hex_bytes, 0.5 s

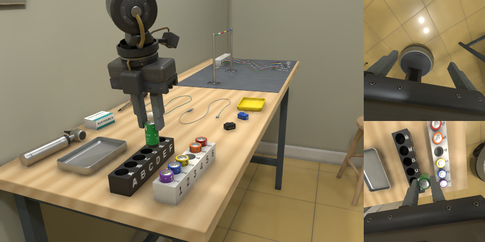R -67 212 568, 6 99 16, 91 1 -42, 25. L 106 124 -127, 0 100 0, -36 0 93, 110. Camera 342, -2 35 94, 100 4 0

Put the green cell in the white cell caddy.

A38A298F57E4807828FFF800800800800800800000
